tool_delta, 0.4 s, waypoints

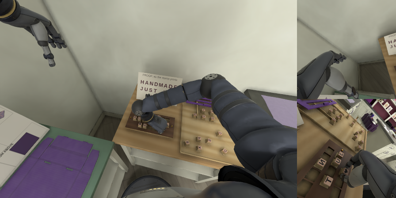R 63 626 296, 0 100 0, 97 0 -24, 5, tips 16 32 124, 16 59 125, 7 45 63, -10 43 56, -22 42 51. L -300 190 357, 0 100 0, 21 0 -98, 96, tips 15 12 123, 21 -106 124, 4 -106 125, -13 -107 122, -28 -104 102. Base. Camera 664, 0 77 64, 100 0 0

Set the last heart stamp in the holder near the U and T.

R501500500500500500499t499499500i500500500r500500500l500500500 L500500500 B500500500
